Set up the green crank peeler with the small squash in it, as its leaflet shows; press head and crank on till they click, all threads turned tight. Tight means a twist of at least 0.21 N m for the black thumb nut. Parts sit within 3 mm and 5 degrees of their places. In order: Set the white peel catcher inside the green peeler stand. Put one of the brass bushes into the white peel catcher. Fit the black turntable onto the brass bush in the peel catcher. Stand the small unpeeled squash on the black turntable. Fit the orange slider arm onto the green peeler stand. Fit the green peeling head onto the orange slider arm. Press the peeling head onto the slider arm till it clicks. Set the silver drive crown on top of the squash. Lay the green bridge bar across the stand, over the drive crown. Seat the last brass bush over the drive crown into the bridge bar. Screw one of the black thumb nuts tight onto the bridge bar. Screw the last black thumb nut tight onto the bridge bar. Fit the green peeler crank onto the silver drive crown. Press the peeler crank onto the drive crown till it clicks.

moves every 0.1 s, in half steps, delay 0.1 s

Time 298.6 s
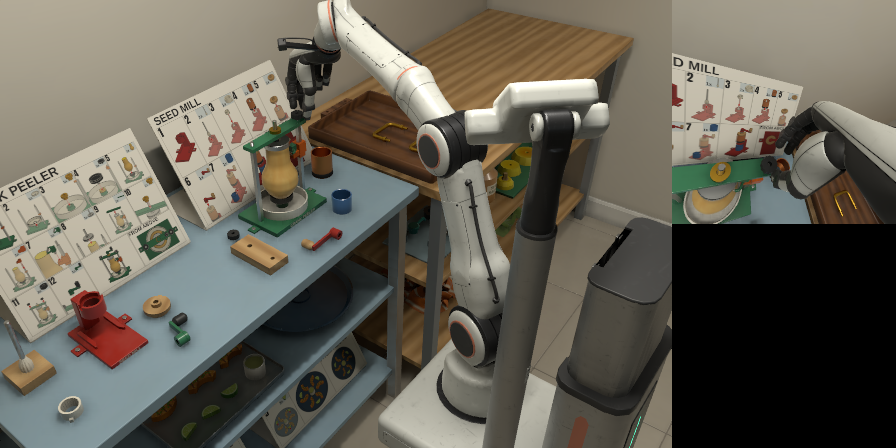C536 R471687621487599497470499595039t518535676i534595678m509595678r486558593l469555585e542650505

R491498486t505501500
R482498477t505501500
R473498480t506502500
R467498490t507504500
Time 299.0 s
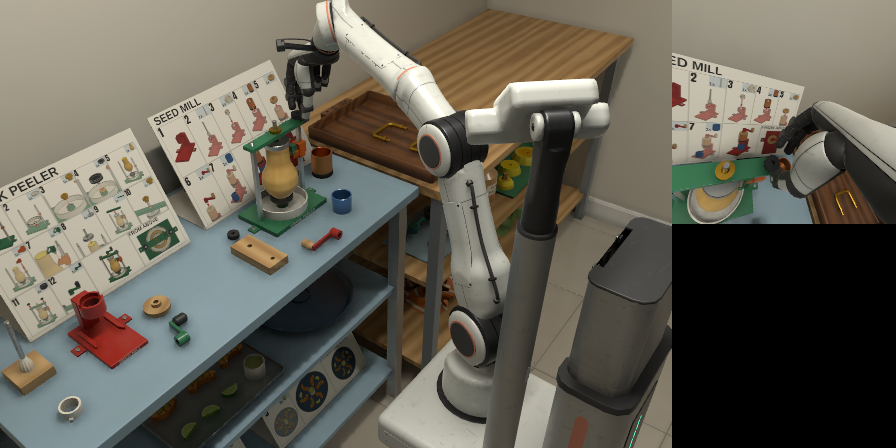C536 R470687619488599497470499595040t518534677i534595678m509595678r486558593l469555585e542649504

R469498504
R474498518t505507499
R485500526t502508498
R497500530t499509498
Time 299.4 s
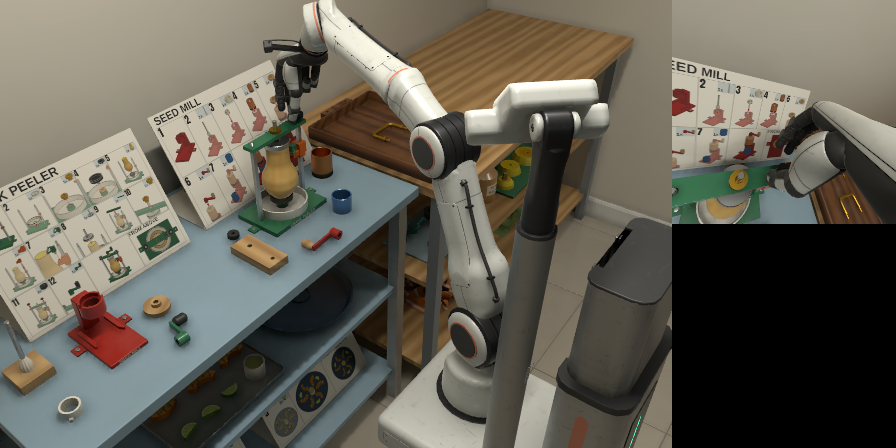C536 R462687620488599497470499595041t526533677i534595678m509595678r486558593l469555585e538652508

R512500531
R522498527t494506499
R532498517t491503500
R539500505t488498500
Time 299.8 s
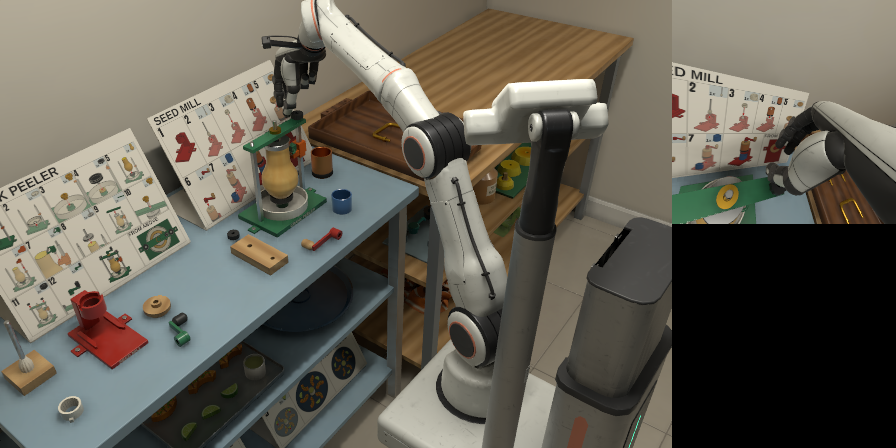C536 R463687625488599497471499596031t531543675i534595678m509595678r486558593l469555585e537654512

R537500491t488493501
R527500478t491488502
R513498470t495487502
R502498467t499488502
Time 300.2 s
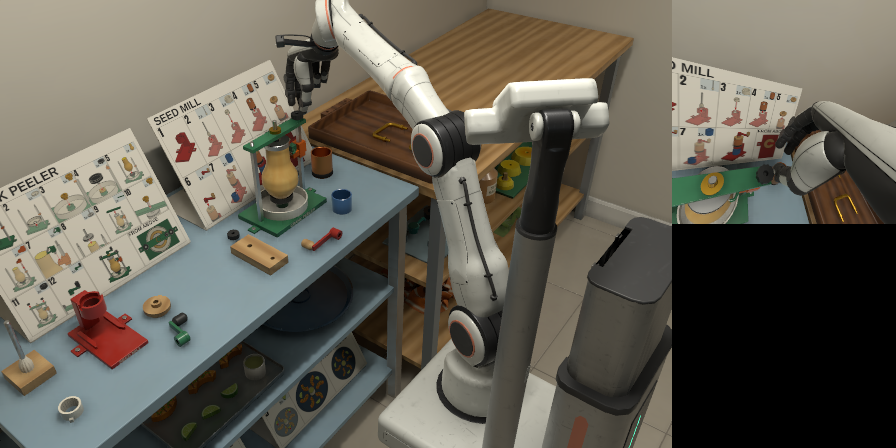C536 R470687625487599497470499596029t517545675i534595678m509595678r486558593l469555585e541651508

R490498467t502491502
R479498474t504495501
R472498487t505498501
R471498498t505501500
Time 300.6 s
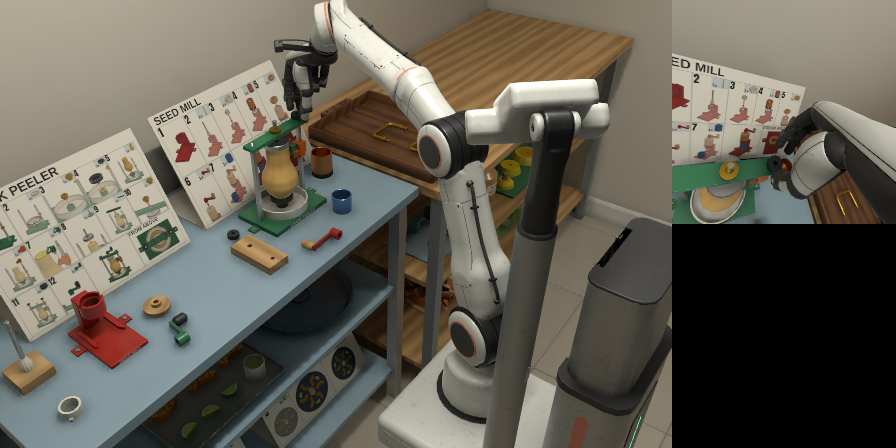C536 R468687618487599498470499595042t516532677i534595678m509595678r486558593l469555585e542649503

R473500512t505504500
R480500523t504506500
R493500530t503509499
R506502532t501511499
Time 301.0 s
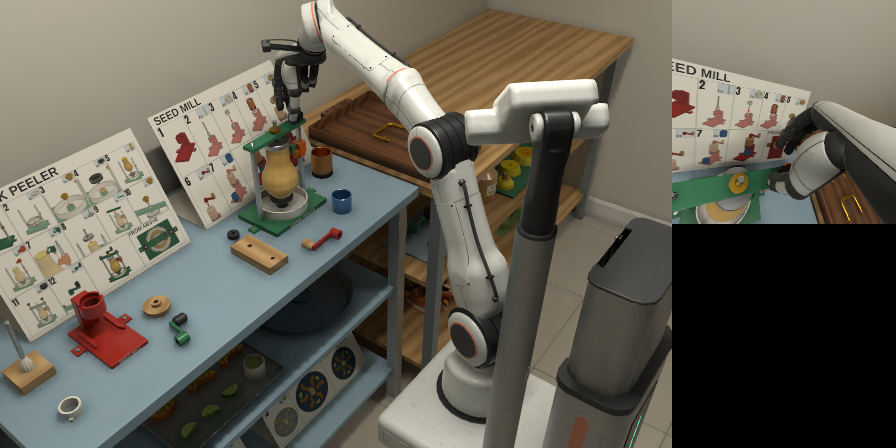C536 R462687620488599497470499595046t522527678i534595678m509595678r486558593l469555585e538652508

R520502530t498513498
R532500524t493512498
R540500513t489509498
R543500500t486501499
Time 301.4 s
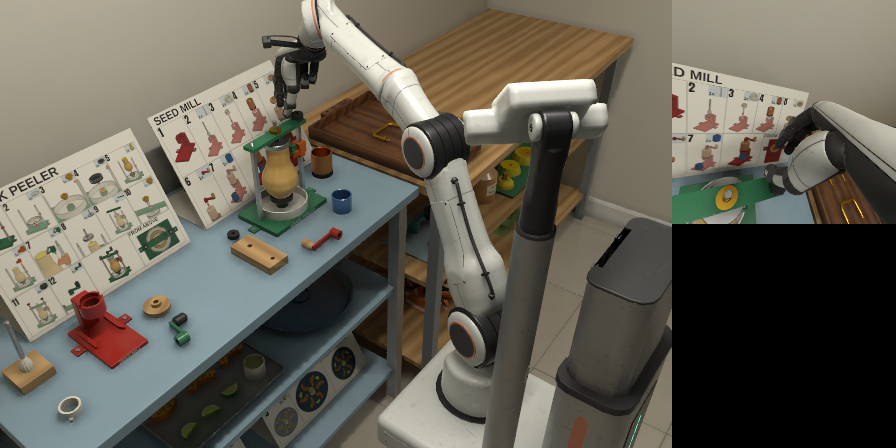C536 R463687625487599497471499596032t532542676i534595678m509595678r486558593l469555585e537654512

R535500484t487493501
R522498471t492489502
R507498468t496488502
R494498468t500489502
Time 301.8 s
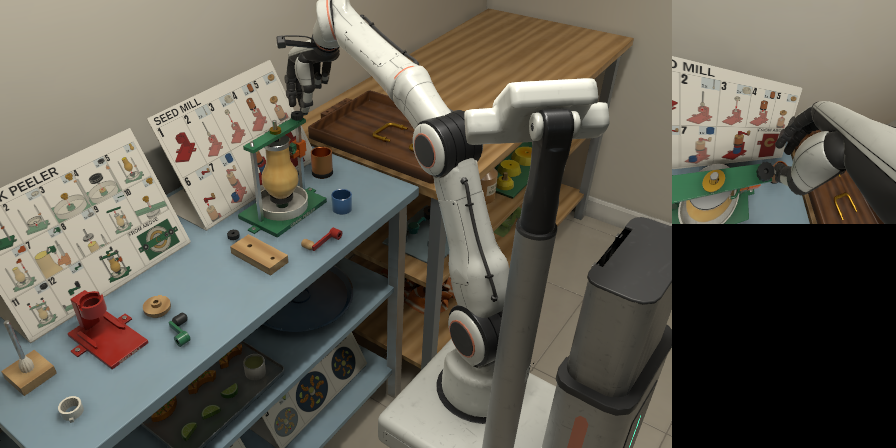C536 R471687624487599497470499596029t516545675i534595678m509595678r486558593l469555585e541651507

R483498472t503493501
R474498481t505495501
R470498493t507498501
R472498504t508501501
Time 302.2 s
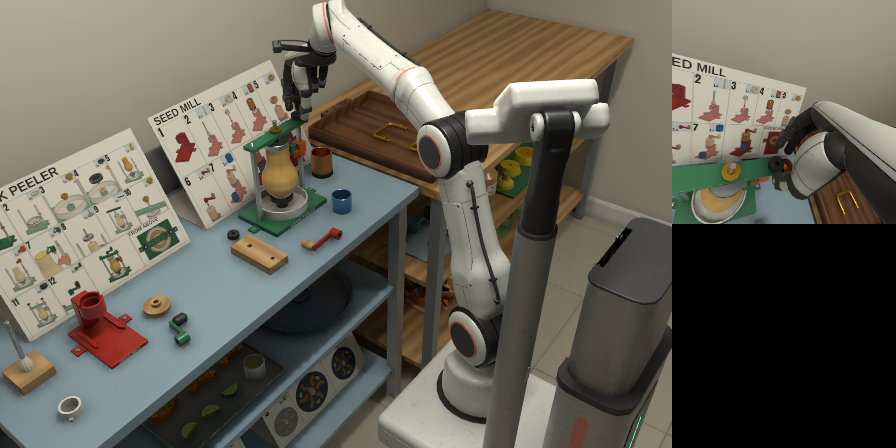C536 R467687618487599497470499595043t515531677i534595678m509595678r486558593l469555585e541650504

R481500506t508504500
Rt506508500
Rt504509499
Rt503510499
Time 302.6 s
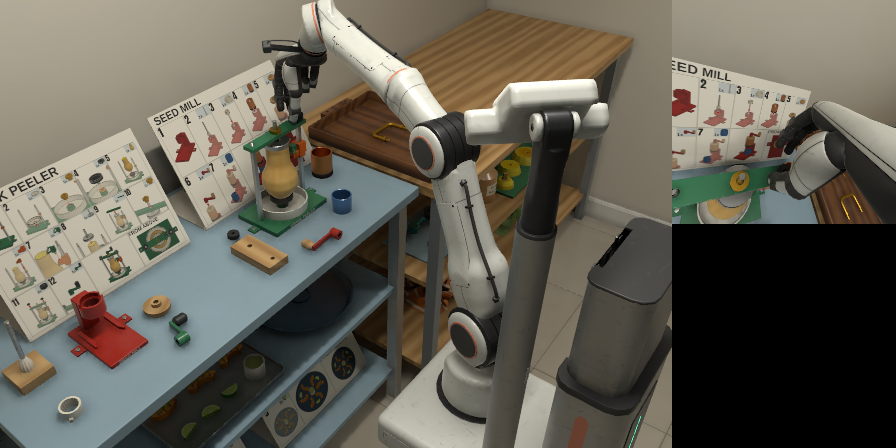C536 R463687619488599497470499595043t523531678i534595678m509595678r486558593l469555585e539651506

R502500504t501509499
R498498513t499507499
R496498522t497506499
R501500528t496505499
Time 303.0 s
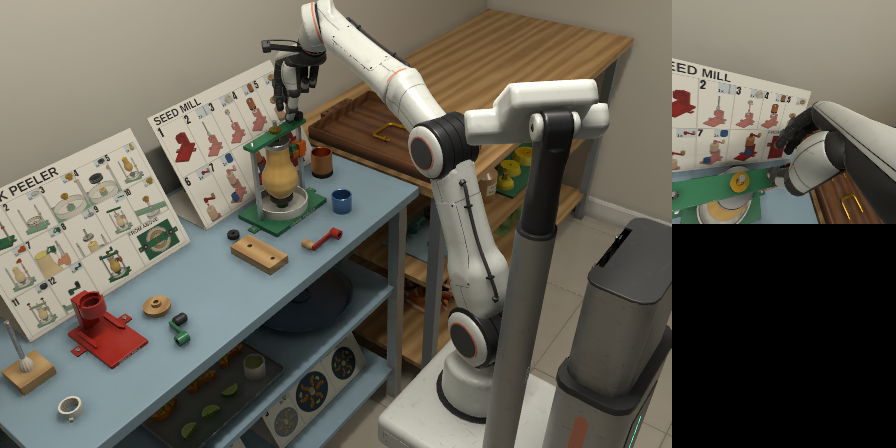C536 R462687620488599497470499595037t526537677i534595678m509595678r486558593l469555585e538651507

R510500530t495505498
R513500520t493504498
R511500508t491501499
Rt490497500
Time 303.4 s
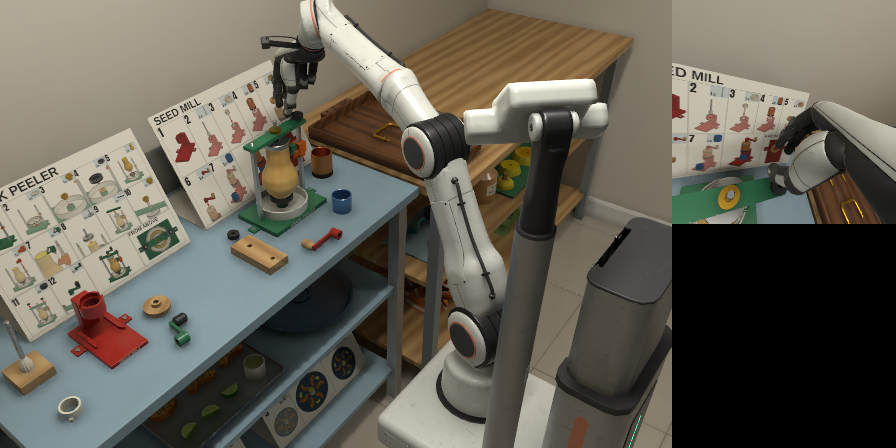C536 R462687625488599497471499596030t527544675i534595678m509595678r486558593l469555585e536654512

Rt491494501
Rt491491502
R510500500t491489502
R521500506t491488502
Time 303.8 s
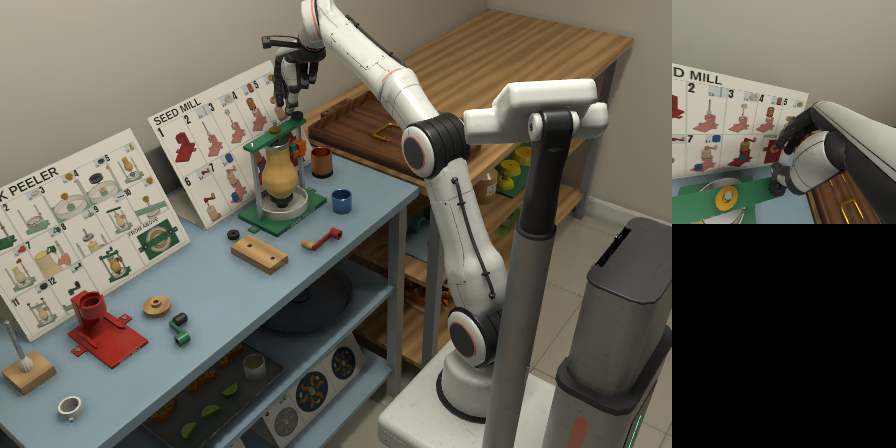C536 R462687625487599497471499596028t523546675i534595678m509595678r486558593l469555585e537654512

R531500508t491486502
R537500501t490484502
R532502491t493482502
R517500490t497483502
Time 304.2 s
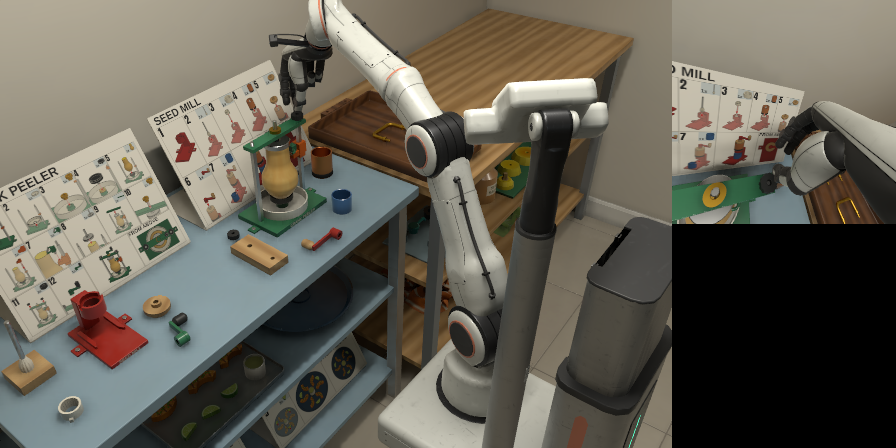C536 R467687627488599497471499596031t517543675i534595678m509595678r486558593l469555585e538653511

Rt502489502
Rt504495501
Rt506499501
R505496494t508502500
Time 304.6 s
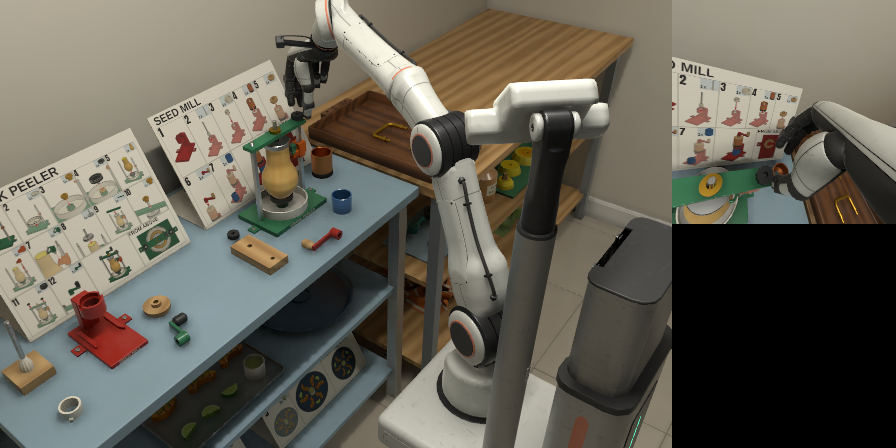C536 R469687626488599497470499595046t513528677i534595678m509595678r486558593l469555585e540652510

R518496489t509504500
R525490486t509504500
R519480492t505505500
R508476496500496500500t500506499
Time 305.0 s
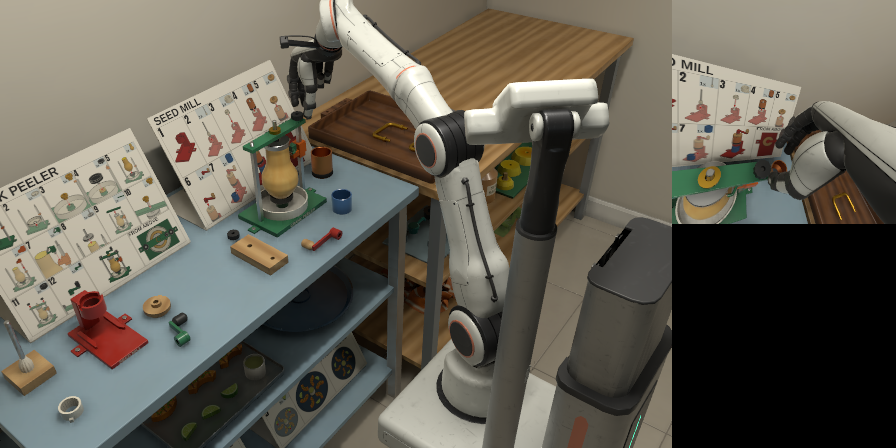C536 R472687624487599497470499595043t522531677i534595678m509595678r486558593l469555585e542651507

R502482497501488498500
R500488493501478498500
R496492489502468497500
R495496486502462497500t500501500
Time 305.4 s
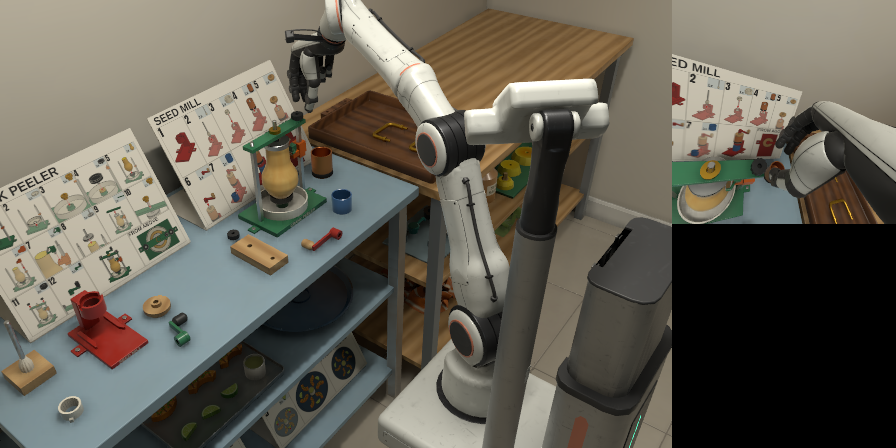C536 R473683623489599497458498591037t522537676i534595678m509595678r486558593l469555585e542651509

R494498485504460498500
R494498485503460500500
R494498485501460498500
R494500488502458497500
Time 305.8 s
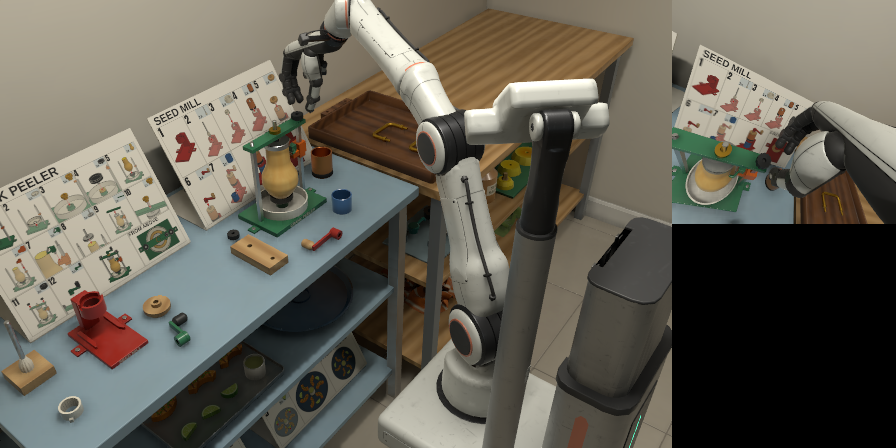C536 R471683621492600497436497577036t522537676i534595678m509595678r486558593l469555585e542652511

R494498485504458498500
R494498485503458500500
R494498485501456498500
R494500485501456498500
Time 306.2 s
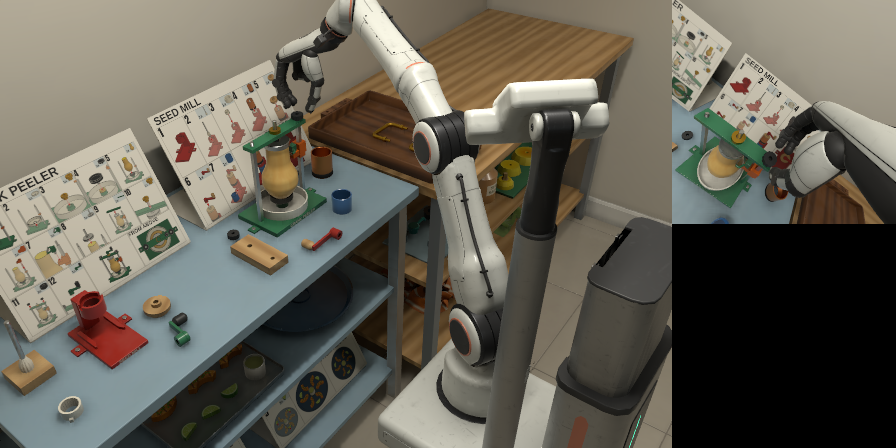C536 R470683618495600498415497552036t522537676i534595678m509595678r486558593l469555585e541656517

R494502485501460498500
R497504488501470498500
R499514492500482497500
R499518494t500503500i500497500m500496500
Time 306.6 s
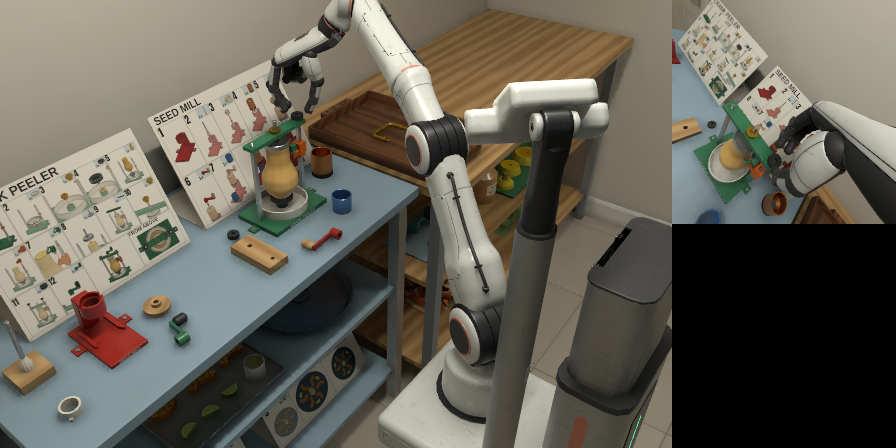C536 R468683616497600499403498525036t522537676i534595678m509595678r486558593l469555585e539662526

R501518496t500504500i500496500m500495500
R502512497m500495500
Rt499504500i500496500m500495500
Ri500496500m500495500
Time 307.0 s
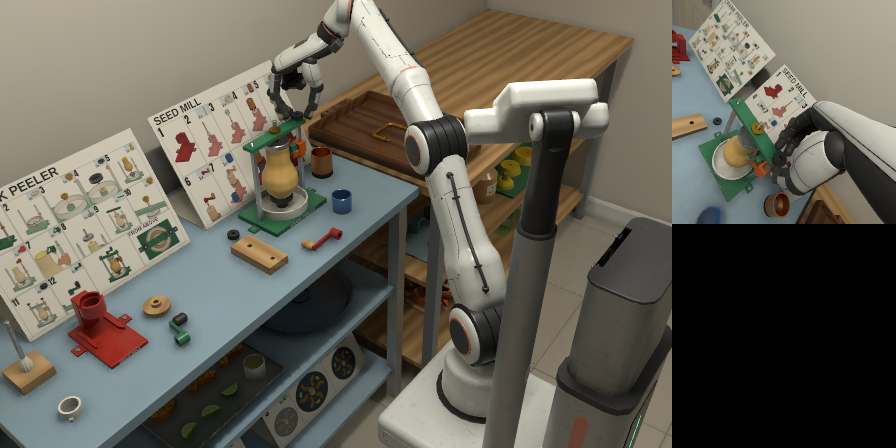C536 R468687615498600498402499522029t522541676i534592678m509590678r486558593l469555585e539662525

Rt500503500i500496500m500495500
Rt500500501i500496500m500500499
Rt500499500i500499500
Rt501512497i499496499m499493497r500500499l501501499
Rt502525492i498489496m499486495r500500496l501501496
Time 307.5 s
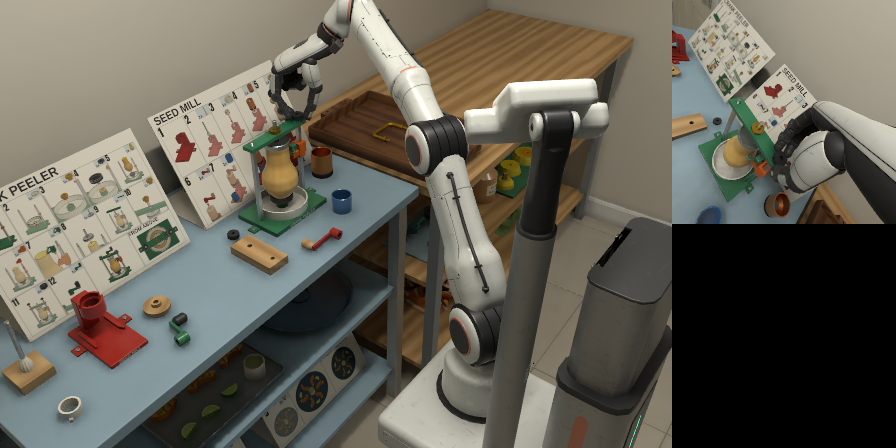C536 R468687615498600498403499522024t521542677i534588678m509588678r486558593l469555585e539662525

hold
Rt503527491i498487496m499486495r500500496l501501496
Ri498488496r500500496l501501496
R501496498r500500496
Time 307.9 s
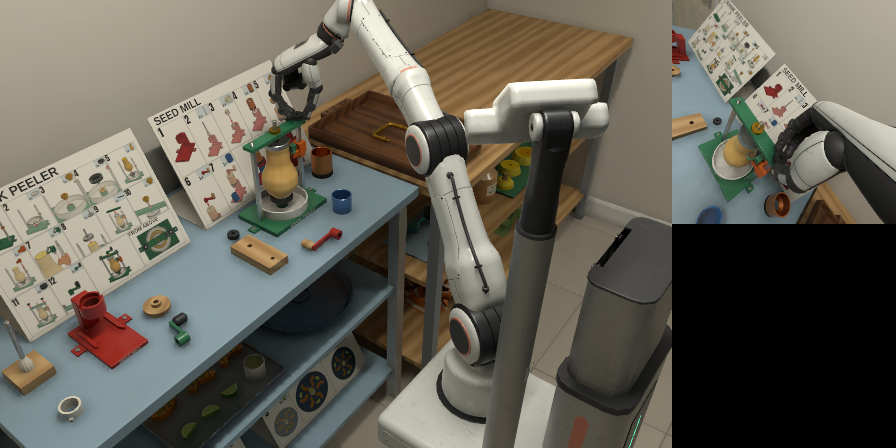C536 R468687615498600498403499522020t521545676i534587678m508585678r486558589l470557580e539662525

R503496500m500487494r500501496l500501497
Rt502526491r499501496l500501497
hold
Rt502528490i498487495r499501496l500501497
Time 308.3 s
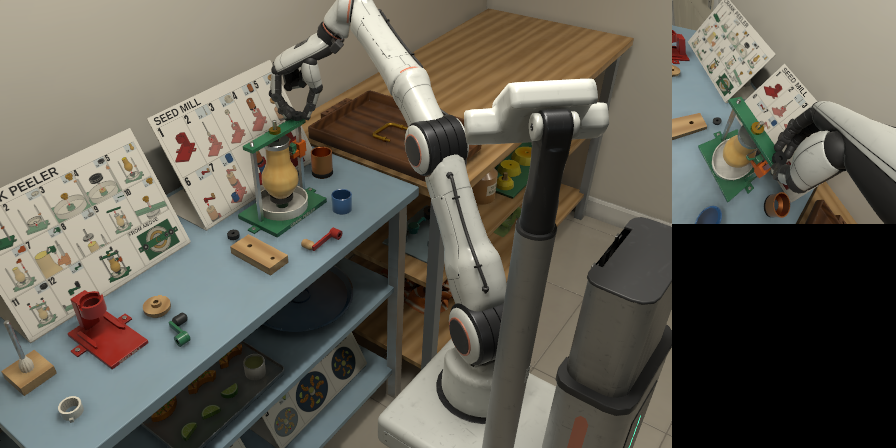C536 R468687615498600498402499522019t522545676i534587678m509585677r486558584l470558576e539662525

Rt502530489i498486495m499486493r500501497l500501497
R502496497500508500500t502532488i497485494m499485493
R502496497500520500500t502531488r500502498
R502496497500534500500t502533487i497483494m500484492
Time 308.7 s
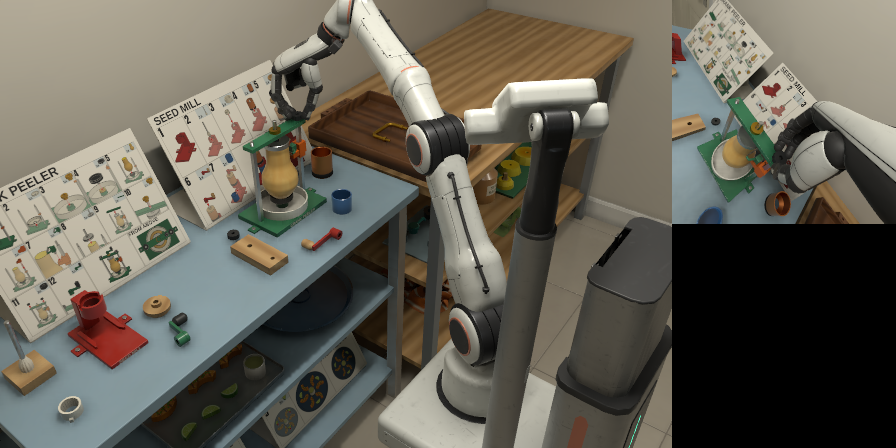C536 R468687615498600498404499526019t522546676i534587677m508585677r486559580l469559573e539661524

R502496497502546501500t502536485i497481493m500482491r499502499
R502496497503552500500
R502496497501552498500
R502494497501552498500
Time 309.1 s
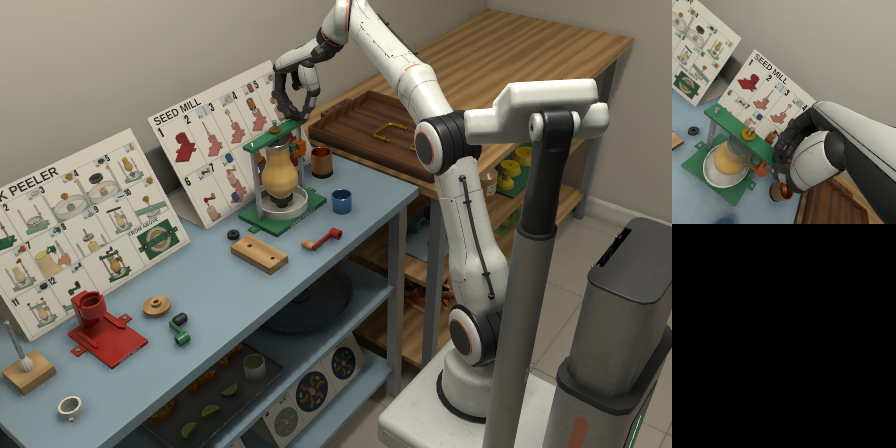C536 R469687615498600498418499557019t522546676i533587677m509585677r485561580l469559572e542653513

R502494497503554500500
R502496497503552500500
R502494497501552498500
R502494497501552498500
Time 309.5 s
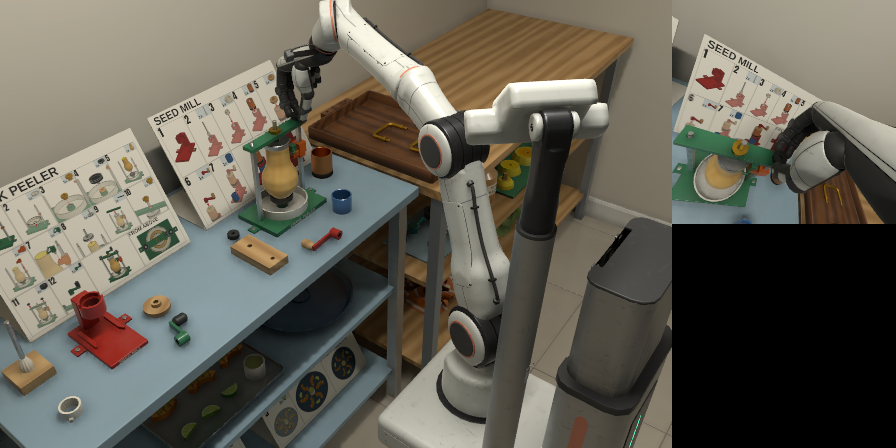C536 R469687615497600500447499585019t522546676i533587677m510585677r485561580l469559572e543649503

R502496497501552498500
R501496498501552498500
R501494498500552497500
R501494498500542497500
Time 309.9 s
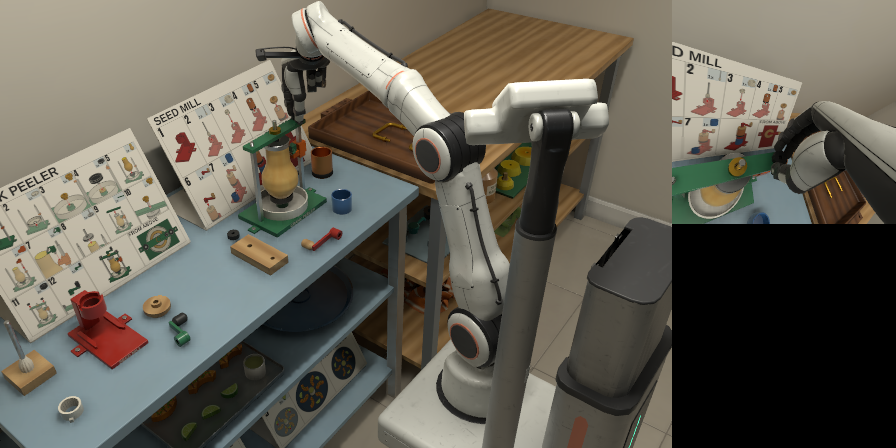C536 R468687615497600501484498599019t522546676i533587677m510585677r485561580l469559572e540648501

R501496498500532500500
R504496498500518500500
hold
hold
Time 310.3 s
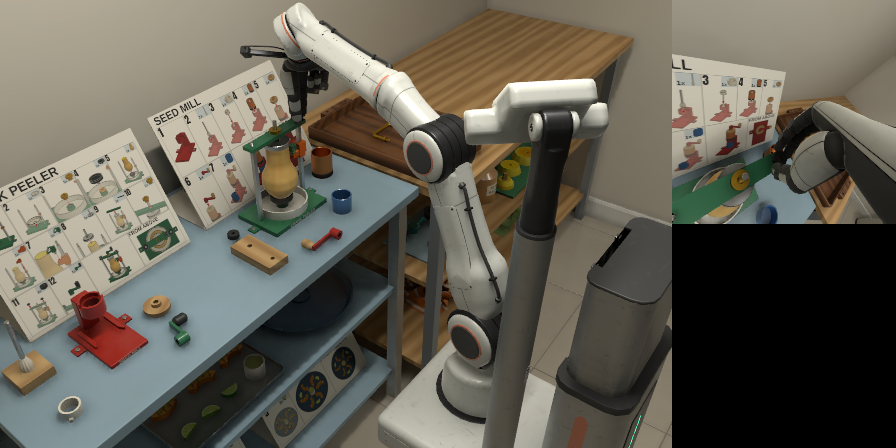C536 R468687615498600502504498600019t520546676i533587677m510585677r485561580l469559572e537650502

R503496500498510499500
R503496500498520499500
R504496498500528500500
R504496498500536500500
